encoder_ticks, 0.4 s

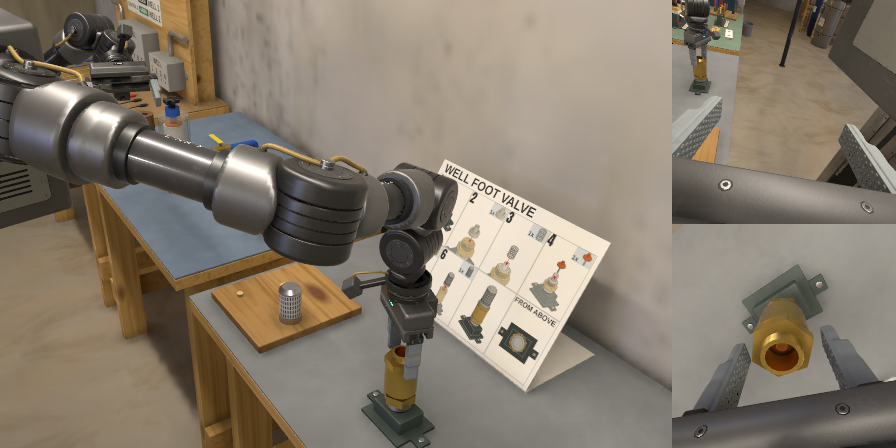R joints 72 64 -89 81 -74 -6 133, 475 -538 917, 0 0 -100, 45 90 0, 67. L joints 41 43 -24 125 -68 37 -116, 358 118 1190, -34 -92 -22, -94 34 4, 110. Torso joints 845. Camera -145 -1073 1601, 58 66 -48, 75 -66 2
2865,2772,1039,2973,1209,1982,3563,67,2511,2539,1773,3467,1270,2473,727,110,845

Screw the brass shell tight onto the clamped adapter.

2896,2770,988,2975,1225,1997,2952,67,2511,2540,1772,3466,1269,2474,727,110,845
